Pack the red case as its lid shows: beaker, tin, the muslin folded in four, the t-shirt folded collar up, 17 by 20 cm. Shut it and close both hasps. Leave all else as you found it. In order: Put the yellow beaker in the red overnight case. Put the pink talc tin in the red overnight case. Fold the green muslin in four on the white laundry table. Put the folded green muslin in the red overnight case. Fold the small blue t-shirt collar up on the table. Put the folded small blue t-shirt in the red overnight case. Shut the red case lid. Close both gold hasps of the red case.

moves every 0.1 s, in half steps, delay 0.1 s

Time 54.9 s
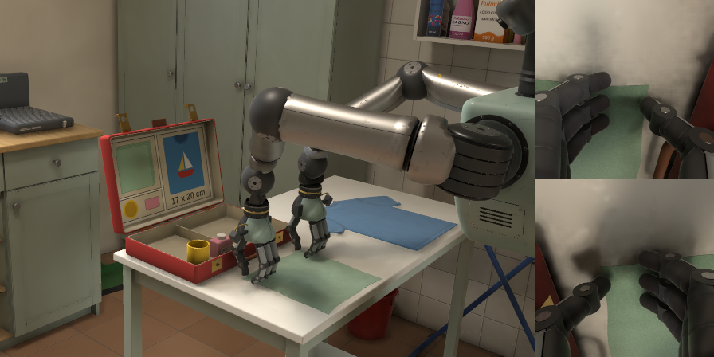C517 R534663636500600500579500439026t500477645i523521647m500521647r477521647e597549647 L502663595500600500421500561027t500523645i523479646m500478647r477478647e508554529

R502504498e498520502 L502506500
R504506499e501518504 L500506500
L500506498
hold
hold
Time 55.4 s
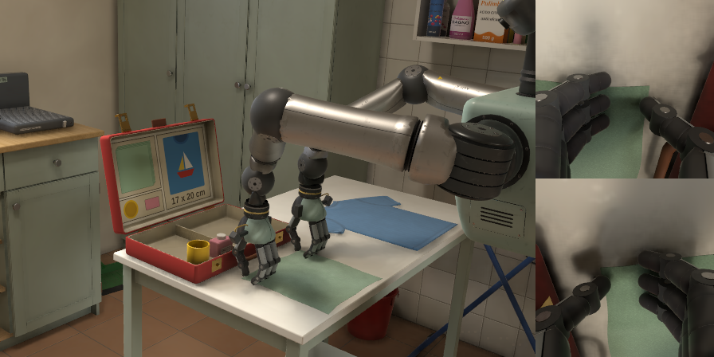C517 R534663636500600500579500438025t500477645i523521647m500520646r477521646e598552648 L502663595501600500421500561027t500523645i523479646m500478646r477479647e508554530

R500504500500500498500t500503500i500497500m500498500r500497500 L500506498498500500500t500496500i500503500m500503500r500504500
R500504500498500498500t500505500i500495500m500496500r500496500 L500504498t500495500i500505500m500505500r500505500
R502504500498500498500 L502504498498500498500t500495500r500505500
Rt500505500i500495500m500496500r500496500 Lt500495500i500505500m500505500r500505500
Rt500505500i500495500m500496500r500496500 Lt500495500i500505500m500505500r500505500
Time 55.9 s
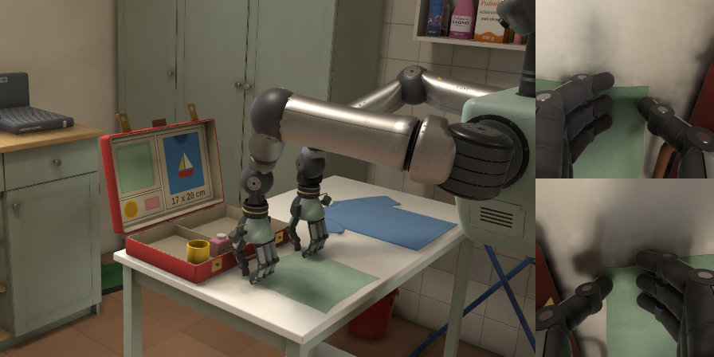C517 R534663636501600499579498438019t500480645i523517647m500517646r477517646e597552647 L501663595502600500421502561020t500520645i523483647m500483647r477483647e508554530

Rt500505500i500495500m500496500r500496500 Lt500495500i500505500m500505500r500505500
Rt500505500i500495500m500496500r500496500 Lt500495500i500505500m500505500r500505500
Rt500505500i500495500m500496500r500496500 Lt500494500i500505500m500505500r500505500
Rt500505500i500495500m500496500r500496500 Li500505500m500505500r500505500
Rt500505500i500495500m500496500r500496500 Lt500494500i500505500m500505500r500505500
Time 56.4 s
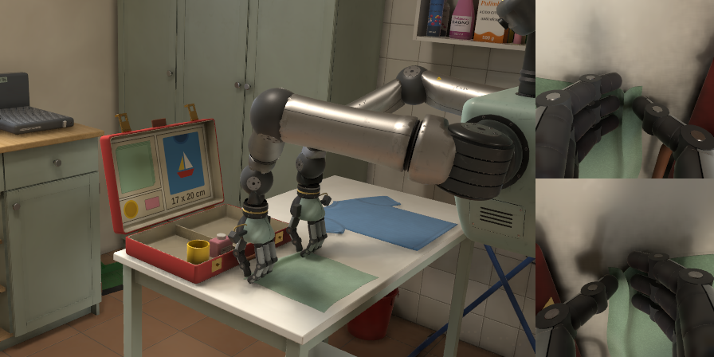C517 R534663636501600499579499438008t500486645i523510647m500512646r477512646e597552647 L501663595501600500421501561008t500515645i523490647m500489647r477490647e508554530

Rt500505500i500495500m500496500r500496500 Lt500494500i500505500m500505500r500505500
Rt500505500i500495500m500496500r500496500 Li500505500m500505500r500505500
Rt500505500i500495500m500496500r500496500 Lt500495500i500505500m500505500r500506500
Rt500505500i500495500m500496500r500495500 Lt500494500i500505500m500506500r500506500
Rt500506500m500495500r500495500 Lt500497499i500501500m500502499r500501500
